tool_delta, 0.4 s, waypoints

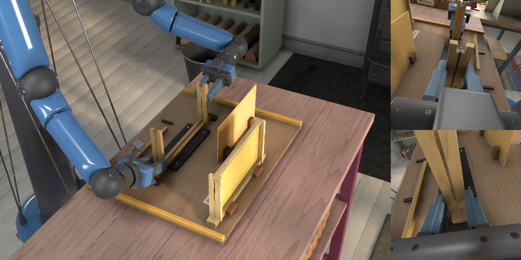R -139 968 1099, 45 42 79, 87 -1 -49, 31. L -5 909 1336, -48 24 -84, -87 0 49, 31. Base. Camera 1028, -2 62 79, 100 3 0

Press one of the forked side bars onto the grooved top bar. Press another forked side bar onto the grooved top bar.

R496500502500499500515 L495500501500499500515 B500500500
